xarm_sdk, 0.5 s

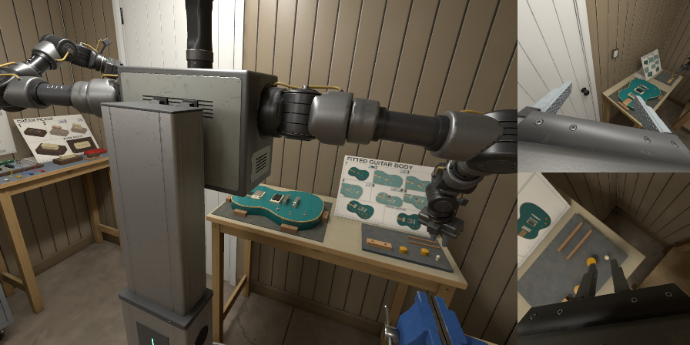R 412 -702 963, 40 -28 -87, -58 -81 0, 25. L 345 529 1435, 75 -59 -29, -66 -71 -25, 110. Base. Camera -499 -392 1422, 88 35 -33, 39 -92 6
right.set_servo_cartesian([412.2, -702.2, 962.7, -179.7, -29.5, -35.9])
right.set_gripper_position(194)
left.set_servo_cartesian([345.2, 529.3, 1435.1, -139.6, -67.6, -80.9])
left.set_gripper_position(850)
base.move(0.0, 0.0, 0.0)

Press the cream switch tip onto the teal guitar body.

right.set_servo_cartesian([411.7, -708.2, 937.4, -179.7, -29.5, -36.7])
left.set_servo_cartesian([345.7, 529.6, 1434.8, -139.6, -67.6, -80.8])
